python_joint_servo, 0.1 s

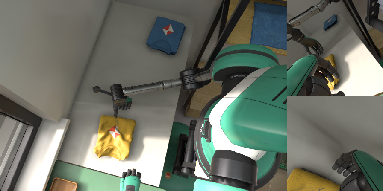R joints 21 8 -29 87 15 -103 122, 445 -78 66, 2 55 -83, -5 -83 -55, 52, tips 15 13 124, 21 80 125, 4 80 126, -13 80 122, -28 83 109. L joints 18 88 -53 123 119 -40 -79, 276 219 149, 2 -14 -99, -10 98 -14, 28, tips 15 -25 124, 21 -68 125, 4 -69 125, -12 -69 122, -28 -71 109. Torso joints 448. Base. Camera 247 195 1199, 8 -32 -94, -97 -24 0
right.servo_j([0.373, 0.147, -0.513, 1.510, 0.262, -1.803, 2.121])
right.gripper.move(0.052)
right.move_thumb(0.015, 0.013, 0.124)
right.move_index(0.021, 0.080, 0.125)
right.move_middle(0.004, 0.080, 0.126)
right.move_ring(-0.013, 0.080, 0.122)
right.move_little(-0.028, 0.083, 0.109)
left.servo_j([0.320, 1.534, -0.919, 2.144, 2.081, -0.691, -1.379])
left.gripper.move(0.028)
left.move_thumb(0.015, -0.025, 0.124)
left.move_index(0.021, -0.068, 0.125)
left.move_middle(0.004, -0.069, 0.125)
left.move_ring(-0.012, -0.069, 0.122)
left.move_little(-0.028, -0.071, 0.109)
torso.move(0.448)
base.move(0.000, 0.000, 0.000)

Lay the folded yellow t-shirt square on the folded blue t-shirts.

right.servo_j([0.384, 0.142, -0.527, 1.497, 0.251, -1.813, 2.121])
right.move_ring(-0.013, 0.081, 0.122)
left.servo_j([0.320, 1.534, -0.919, 2.143, 2.082, -0.691, -1.380])
left.move_index(0.021, -0.069, 0.125)
